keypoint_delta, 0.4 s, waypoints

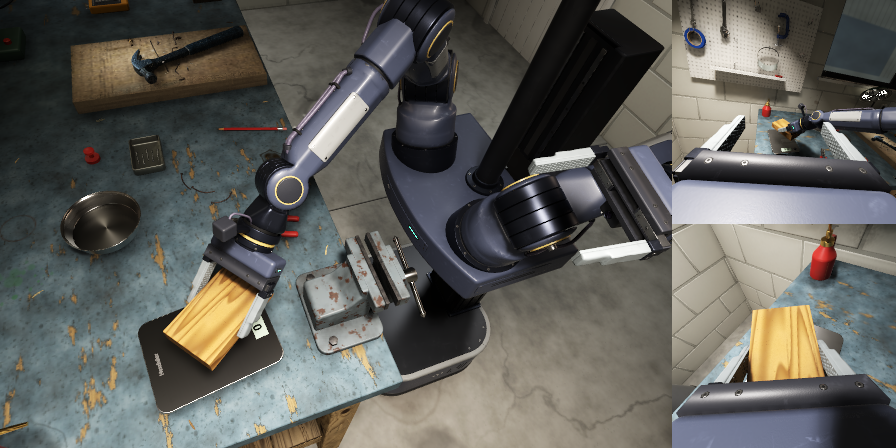R -133 637 281, -40 66 -64, -85 0 53, 90. L 283 362 297, -98 9 -18, -19 -10 98, 110. Camera 772, 6 81 58, 100 -8 0

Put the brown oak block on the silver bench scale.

R470553470438499514488498543 L500500500500500501500500501
